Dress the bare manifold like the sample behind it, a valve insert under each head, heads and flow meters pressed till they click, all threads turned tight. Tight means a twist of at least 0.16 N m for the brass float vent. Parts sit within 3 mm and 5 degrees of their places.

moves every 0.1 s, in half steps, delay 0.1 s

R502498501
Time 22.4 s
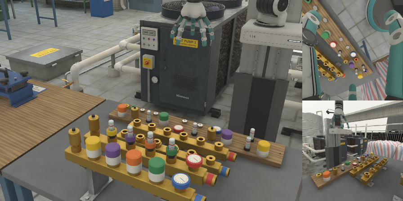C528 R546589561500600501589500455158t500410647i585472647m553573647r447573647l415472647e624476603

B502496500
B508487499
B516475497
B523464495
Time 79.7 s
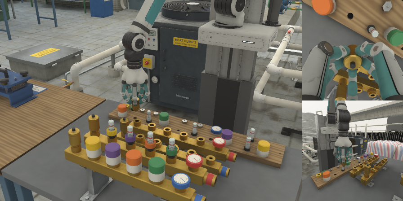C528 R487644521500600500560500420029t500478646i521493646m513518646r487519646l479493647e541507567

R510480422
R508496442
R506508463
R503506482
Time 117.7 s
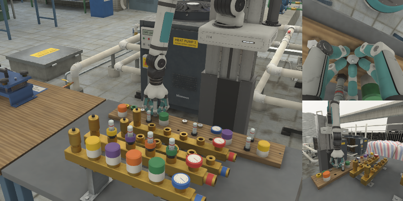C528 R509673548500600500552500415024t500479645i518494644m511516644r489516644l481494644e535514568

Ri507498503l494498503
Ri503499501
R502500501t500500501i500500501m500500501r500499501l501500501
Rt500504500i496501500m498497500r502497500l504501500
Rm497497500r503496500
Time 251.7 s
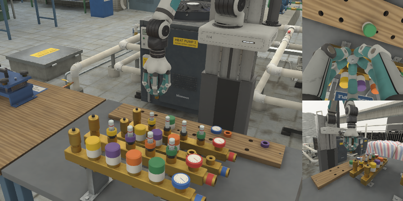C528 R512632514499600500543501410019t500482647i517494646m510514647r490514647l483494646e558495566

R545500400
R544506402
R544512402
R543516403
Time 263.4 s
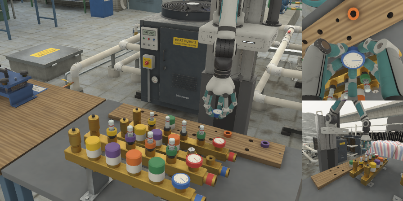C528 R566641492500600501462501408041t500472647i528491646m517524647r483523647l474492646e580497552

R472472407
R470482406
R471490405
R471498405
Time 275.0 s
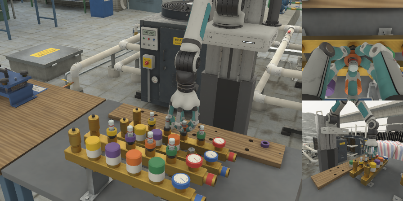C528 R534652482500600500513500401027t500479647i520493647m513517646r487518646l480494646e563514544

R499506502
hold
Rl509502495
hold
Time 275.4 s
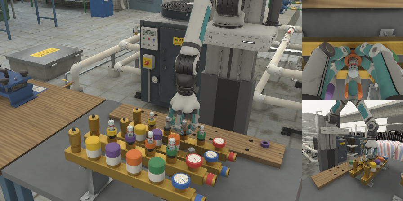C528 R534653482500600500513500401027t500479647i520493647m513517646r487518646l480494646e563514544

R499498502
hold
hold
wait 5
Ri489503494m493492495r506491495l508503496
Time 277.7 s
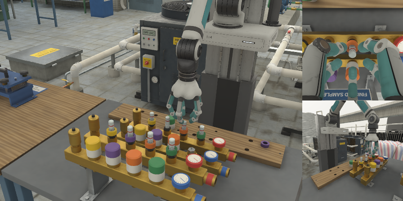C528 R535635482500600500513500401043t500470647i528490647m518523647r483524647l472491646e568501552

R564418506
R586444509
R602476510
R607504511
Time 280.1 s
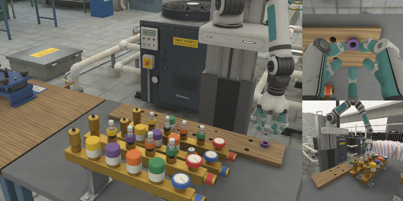C528 R615659488500600500513500401043t500470647i529490647m518523647r483524647l472491646e607510540

R500544500
R499544504
R499542504
R498532503
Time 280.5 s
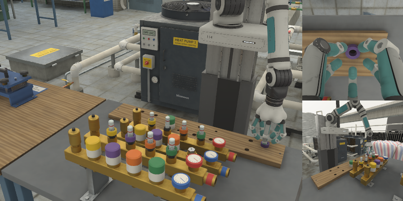C528 R615669488500600500513500401043t500470647i529490647m518523647r483524647l472491646e607517536

R499520502
hold
R501500503
hold
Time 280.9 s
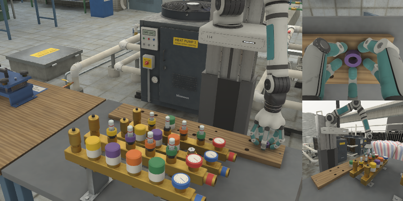C528 R615673488500600500513500401043t500470647i528491647m518523647r483524647l472491646e607520534

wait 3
Rt500504500i497501500m498498500r502497500l502501501
Rt500505500i495502500m497496500r503496500l504501501
Rt500506500
Rt500505500i495502500m497496500r503496500l505502500
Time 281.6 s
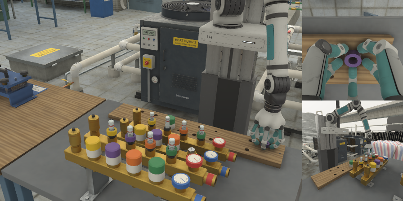C528 R615673488500600500513500401035t500475647i525492647m515521647r485521647l474491647e607519535

Rt500505500i495502500m497496500r503496500l506502500
Rt500505500i495501500m497496500r503496500l506502500
Rt500501500i495501500m499500500r501498500l506502500
Ri499500499r500500499l506502499
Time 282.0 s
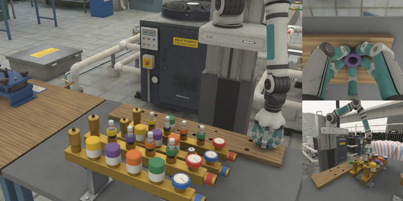C528 R615673488500600500513500401029t500479648i521493647m514519647r487519647l479493648e607519535

R499500502t500505497i495502497m496495497r504495497l505502497
Rt500508496i491503495m494491495r506491495l508503495
R498490503
R495472504r505492496
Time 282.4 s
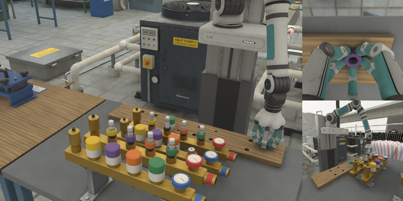C528 R615673488500600500513500401027t500479647i521494647m513518647r487518646l480493646e607519535

R479452502r505493496
R458438505
R436434504
R419440505
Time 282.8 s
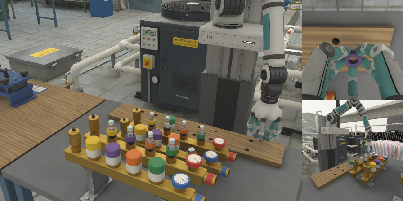C528 R607661488500600500513500401027t500479647i521494647m513518647r487518646l480493646e602510540

R410446503
R406450505
R403456506
R403460506
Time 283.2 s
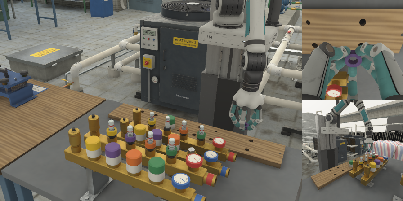C528 R586650489500600500513500401027t500479647i521494647m513518647r487518646l480493646e590502545

R403462503i491502496r506494497
R400464504
R399466505
R399468505
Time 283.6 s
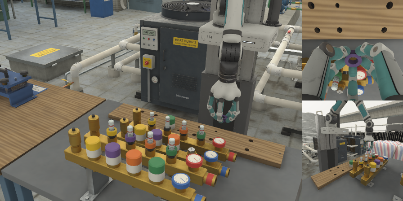C528 R565643489500600500513500401027t500479647i521494647m514518647r487518647l480494646e580499550

R399472505
R399474505
R396478506
R396480506
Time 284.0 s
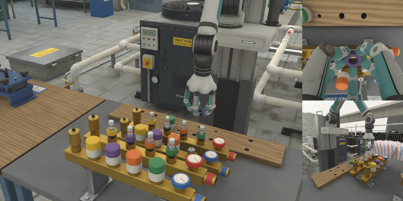C528 R543637490500600500513500401027t500479647i521494647m514518647r487518647l480494646e570499553

R399486505
R406492505
R422502504
R446514504
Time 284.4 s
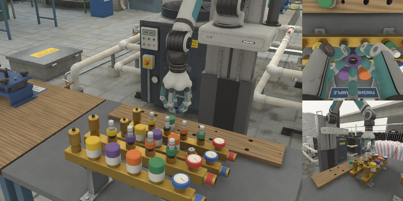C528 R523636490500600500513500401027t500479647i521494647m514518647r487518647l480494646e561503554

R471514504
R488506504
hold
hold
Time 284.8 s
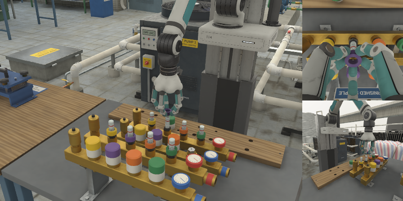C528 R519638490500600500513500401027t500479647i521494647m514518647r487518647l480494646e558506554

hold
hold
hold
R502500501t500506498i491503496m494493496r506493496l507501497
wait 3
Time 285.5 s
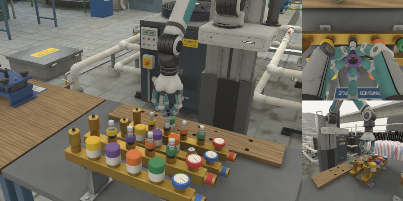C528 R519638490500600500513500401027t500479647i521494647m513518647r487518647l480493647e558506553

R499506504t501508497i489504495m492490495r507491495l509503496
R498514503t501508496i488504494m492490494r508491494l510503495
R498516503
R499516502
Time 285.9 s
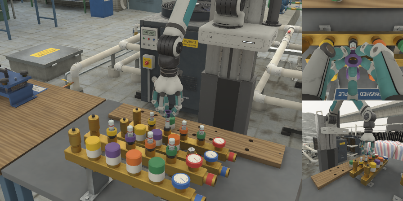C528 R519641490500600500513500401027t500480647i520494647m513518647r487518647l481493647e558507552

R501526503
R501538503
R499546504
R499542502
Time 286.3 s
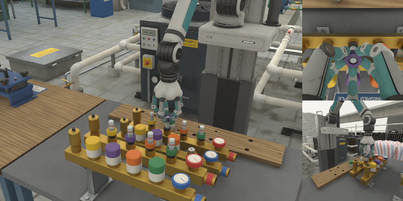C528 R519647490500600500513500401027t500480647i520494646m513518647r487518646l481493646e556512550

R499530502
R501516503
R499506504i488503494l509504495
hold
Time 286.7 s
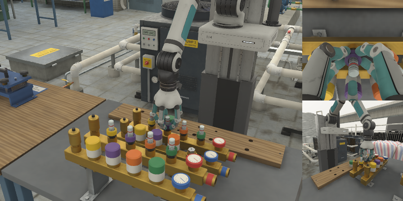C528 R519653490500600500513500401027t500480647i520494646m513518647r487518646l481493646e555514548

hold
R499498502
hold
hold
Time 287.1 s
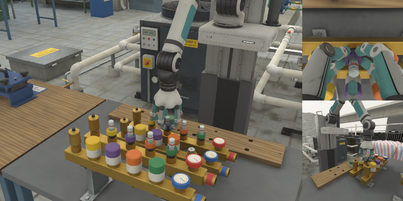C528 R519653490500600500513500401027t500480647i520494646m513518647r487518646l480494646e555515548

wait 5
R501500503t500506497i492502496m495493496r506494496l506503497
R501502503t500502499i497501499m498498499r502498499l502501499
Rt500499500i501500500m500501500r500501500l499500500
hold
Rt500499500i501500500m500501500r500501500l499500500
Rt500499500m501501500r499501500
Rt500497500i503499500m502503500r498503500l497499500
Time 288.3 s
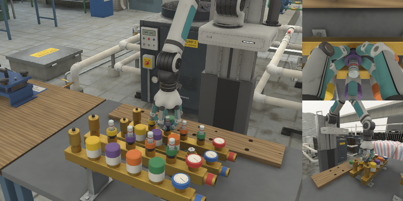C528 R519654490500600500513500401031t500478647i522494647m514520647r486520647l479493647e555515548

R499494504t500492500i507497500m504506500r496505500l493498500
R499474504t500490500i509496500m505507500r494507500l490497500
R501450503t500491500i509497500m505507500r494507500l491497500
R501424503m503504500r497504500
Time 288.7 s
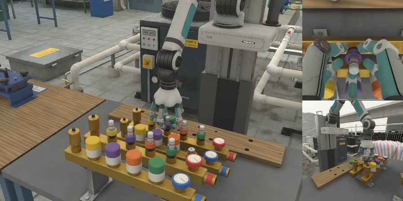C528 R519649490500600500513500401048t500468647i530490647m519526647r481526647l471491646e556511550

R502410511i503499500
R504412532
R509428557
R511466578
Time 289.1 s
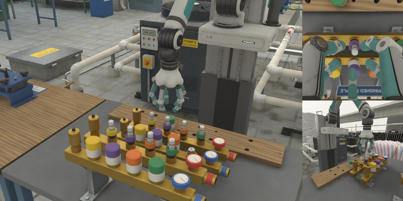C528 R520631497500600500513500401052t500466647i533490647m520528647r480528647l468490647e561498560

R514506592
R512540591
R512558581
R509570565
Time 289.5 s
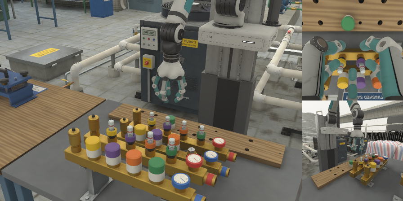C528 R522637515500600500513500401052t500466647i533490647m520528647r480528647l468490647e560494565

R509572547
R506562531
R501546516
R500524507
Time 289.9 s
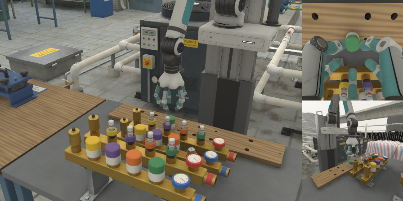C528 R524651522500600500513500401052t500466647i533490647m520528647r480528647l468490647e555500562

hold
hold
hold
R500518500
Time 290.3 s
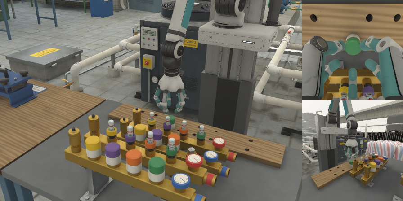C528 R524652522500600500513500401052t500466647i533490647m520528647r480528647l468490647e555500562

R501542498
R501556498
R500554500
R501540503
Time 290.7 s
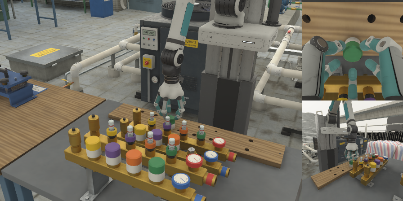C528 R524663521500600501513501401052t500466647i533490647m520528647r480528647l468490647e551508556

R501524503
hold
hold
R501498503
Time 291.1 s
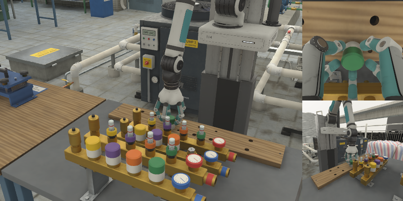C528 R524666522500600500513500401052t500466647i533490647m520528647r480528647l468490647e550510555

hold
Rt500503500i498500500m498498500r501498500l502500500
Rt500506500i495501500m497495500r503496500l505501500
Rm497495500r503496500
Rt500506500i495502500m497495500r503496500l505502500
Rt500506500i495502500m496495500r503496500l505502500
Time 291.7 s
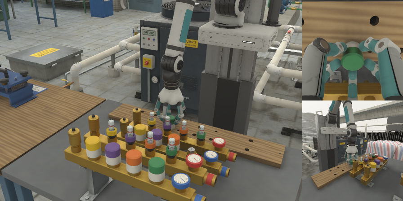C528 R524666522500600500513500401043t500471647i529490647m518524647r483524647l472490647e550510555

Rt500506500i495502500m496495500r503496500l505502500
Rt500501499i494502500m499499499r500499500l502501500
Rt500505498i495501498m496494497r503495498l505502498
Rt500511495i488504494m491487493r508488494l513504494
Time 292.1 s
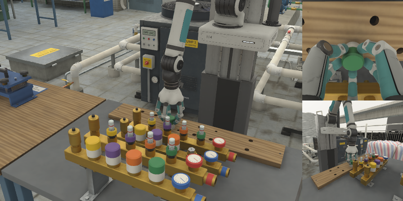C528 R524666522500600500513500401038t500474647i525492647m516522647r484522647l474492647e550510555

Rt500517492i481506489m487481489r513482489l520506489
R501496503t500517491i479506488m486480487r514481487l522507488
R500480500500498500500i480506489m486481488r514482488
R501460498500496500500l521506489
R504438491500494500500
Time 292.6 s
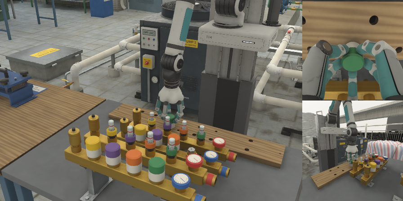C528 R524662521500600500515500401036t500475647i524492646m515521647r485522647l475492646e551507557

R505424479500492500500
R507416461500490500500
R512418448500490500500
R515426433500492500500
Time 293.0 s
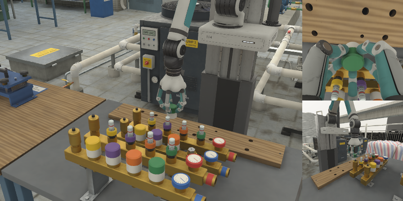C528 R526645513500600500522500402036t500475647i524492646m515521647r485522647l475492646e559498561

R516436424498492499500
R517444417498490499500
R518452415500490500500
R518462410500490500500
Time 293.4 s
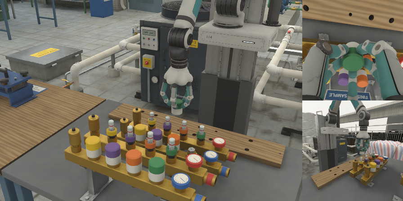C528 R529633495500600500528500404036t500475647i524492646m515521647r485522647l475492646e565498558

R519470406498490499500
R520478404498492499500
R520488404500492500500
R520500404500490500500
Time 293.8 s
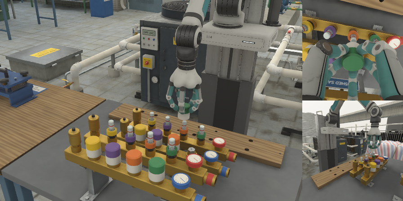C528 R534629474500600501534501406036t500475647i524492646m515521647r485521647l475492646e567505549

R520514409498490499500
R516532421498490499500
R512546438497492501500
R508548464497494501500
